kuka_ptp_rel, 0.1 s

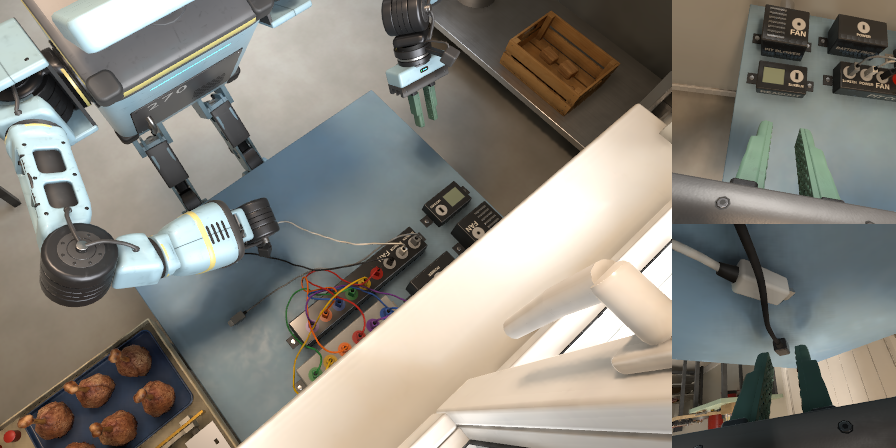R joints 124 18 -121 106 110 -99 30, 345 -186 33, -42 -57 -71, 80 -59 0, 22. L joints 146 80 -109 134 72 -69 52, 475 332 200, 56 -7 -82, -11 -99 1, 23. Torso joints 374. Base. Camera 780 -191 991, -28 27 -92, 64 77 3

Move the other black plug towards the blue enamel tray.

R: PTP_REL {A1 -0.51, A2 0.58, A3 -0.52, A4 0.69, A5 -0.86, A6 0.56, A7 0.31}
